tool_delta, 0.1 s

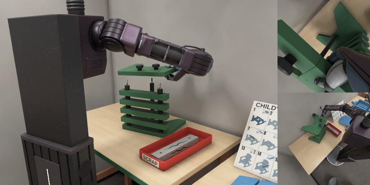R 143 220 1241, -80 -18 57, -12 98 15, 17, tips 13 18 104, 18 47 106, 4 47 106, -12 46 102, -23 44 92. Base. Camera 1290, -1 26 97, 100 4 0

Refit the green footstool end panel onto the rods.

R501498499503500501485t504537485i497469481m500480488r502491496l500500499 B499501500
